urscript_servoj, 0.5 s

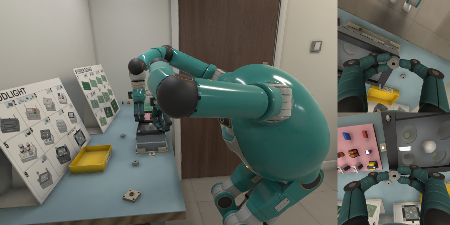R joints 146 53 -101 97 -64 78 160, 511 -60 88, 0 0 -100, 4 100 0, 15, tips 0 -18 129, 12 15 130, -12 14 130. L joints 123 57 -66 117 -75 97 -159, 421 71 88, 0 0 -100, -37 93 0, 15, tips 0 18 129, 12 -14 130, -12 -15 130. Torso joints 317. Base. Camera 437 776 365, -6 -96 -28, -100 7 -3
servoj([2.5510, 0.9253, -1.7615, 1.6875, -1.1117, 1.3681, 2.7983]) # right
rq_move(225) # right
set_thumb([0.000, -0.018, 0.129]) # right
set_index([0.012, 0.015, 0.130]) # right
set_middle([-0.012, 0.014, 0.130]) # right
servoj([2.1511, 0.9950, -1.1514, 2.0444, -1.3150, 1.6917, -2.7723]) # left
rq_move(224) # left
set_thumb([0.000, 0.018, 0.129]) # left
set_index([0.012, -0.014, 0.130]) # left
set_middle([-0.012, -0.015, 0.130]) # left
set_torso([0.317])
set_base([0.000, 0.000, 0.0000])

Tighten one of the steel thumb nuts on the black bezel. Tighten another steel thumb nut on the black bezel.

servoj([2.5411, 0.9245, -1.7457, 1.6869, -1.1191, 1.3763, 2.7088]) # right
rq_move(215) # right
set_thumb([0.000, -0.021, 0.130]) # right
set_index([0.012, 0.018, 0.130]) # right
set_middle([-0.012, 0.018, 0.130]) # right
servoj([2.1564, 0.9933, -1.1575, 2.0420, -1.3145, 1.6878, -2.6797]) # left
rq_move(215) # left
set_thumb([0.000, 0.021, 0.130]) # left
set_index([0.012, -0.017, 0.130]) # left
set_middle([-0.012, -0.018, 0.130]) # left
